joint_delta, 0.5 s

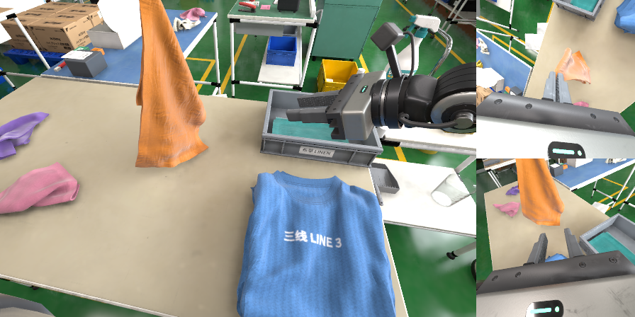R joints 100 52 -106 120 -98 17 4, 459 -27 286, 39 80 -45, 91 -40 9, 34. L joints 122 48 -88 89 -87 94 -38, 522 253 464, 48 -2 -88, -86 -19 -47, 3. Torso joints 450. Base. Head 12 49. Camera 117 16 520, 65 13 -75, 20 -98 0

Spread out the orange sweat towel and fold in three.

R500500500499500500500500 L551485525485521570401497 B500500500
